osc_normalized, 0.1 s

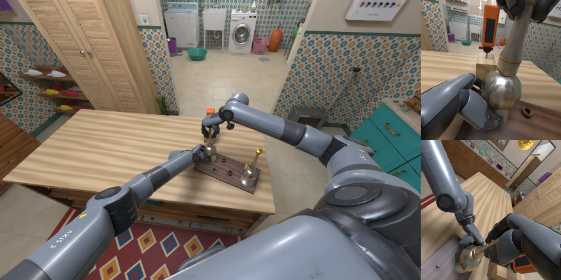R 576 -207 205, -1 0 -100, 64 77 -1, 7, tips 16 35 123, 25 59 124, 6 58 124, -13 40 59. L 582 -199 27, -25 -64 -73, -95 29 7, 25, tips 21 -18 124, 26 -74 124, 6 -44 69, -13 -42 61. Base. Camera 117 -27 738, 61 -24 -75, -37 -93 0

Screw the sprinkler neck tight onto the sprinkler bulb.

[0.001, 0.002, -0.003, 0.000, 0.002, -0.301, 1.00, -0.001, -0.009, 0.006, 0.000, 0.000, 0.000, 0.000, 0.000, 0.000, 0.000, 0.000, 0.000, 0.000, 0.000, 0.000, 0.000, 0.000, 0.000, 0.80, 0.000, 0.000, 0.000, 0.000, 0.000, 0.000, 0.000, 0.000, 0.000, 0.000, 0.000, 0.000, 0.000, 0.000, 0.000]
